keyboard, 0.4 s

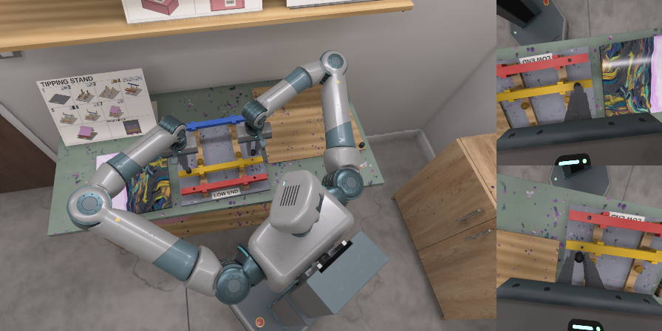R 36 1105 640, 0 100 0, -98 0 -21, 21. L -232 1086 563, 0 100 0, -98 0 -20, 0. Base. Camera 1228, 1 89 46, 100 -1 0

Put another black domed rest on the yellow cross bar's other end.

R> a2 s1 x21 L> d2
